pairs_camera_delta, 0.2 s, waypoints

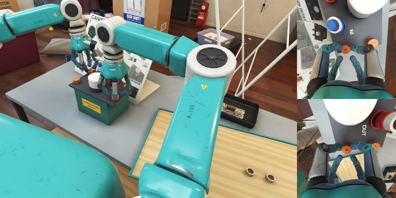R -114 -21 671, -7 77 63, 99 -4 16, 34, tips 0 -24 123, 23 0 123, 0 24 123, -24 0 123. L -243 -130 783, 9 82 56, 1 57 -82, 32, tips 0 22 123, 23 0 123, 0 -22 123, -22 0 123. Base. Camera 566, 6 -77 -63

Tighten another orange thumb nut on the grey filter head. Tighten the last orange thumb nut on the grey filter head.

R: position x=+5 y=-17 z=-23 rotation rx=+0.0 ry=+0.0 rz=+0.0 grip=-1 thumb thumb_x=+0 thumb_y=+1 thumb_z=+0 index index_x=+1 index_y=+0 index_z=+1 middle middle_x=+0 middle_y=+0 middle_z=+0 ring ring_x=+0 ring_y=+0 ring_z=+0 | L: position x=-16 y=-20 z=-24 rotation rx=+0.4 ry=-0.7 rz=+0.8 grip=+2 thumb thumb_x=+0 thumb_y=+1 thumb_z=+0 index index_x=+0 index_y=+0 index_z=+0 middle middle_x=+0 middle_y=-1 middle_z=+0 ring ring_x=-2 ring_y=+0 ring_z=+0 | base forward=+0 left=+0 turn_left=+0.0
